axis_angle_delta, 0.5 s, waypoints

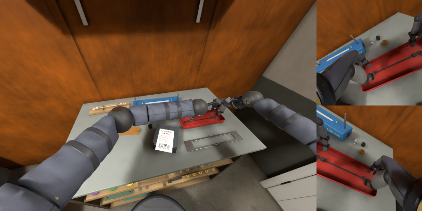R 593 -359 54, -3 16 -99, 99 16 -1, 12, tips 15 27 125, 15 66 126, 6 44 74, -10 40 66, -21 39 59. L 561 -195 53, 4 -19 -98, -97 -22 0, 12, tips 15 -28 124, 15 -66 126, 7 -44 74, -10 -40 66, -21 -39 60. Base. Head 0 43. Camera 133 -1 546, 73 0 -68, 0 -100 0

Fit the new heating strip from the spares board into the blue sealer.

right position: 0.0 0.0 11.1; gripper: 1.2; thumb: 0.0 0.0 0.0; index: 0.0 0.0 0.0; middle: 0.0 -0.1 0.0; ring: 0.0 0.0 0.0; little: 0.0 0.0 0.0
left position: -0.1 0.0 11.0; rotation: 0.44 0.72 -0.54 0.1; gripper: 1.2; thumb: 0.0 0.0 0.0; index: 0.0 0.0 0.0; middle: 0.0 0.0 0.0; ring: 0.0 0.0 -0.1; little: 0.0 0.0 0.0
base: 0.0 0.0 0.0
head: 0.1 0.0
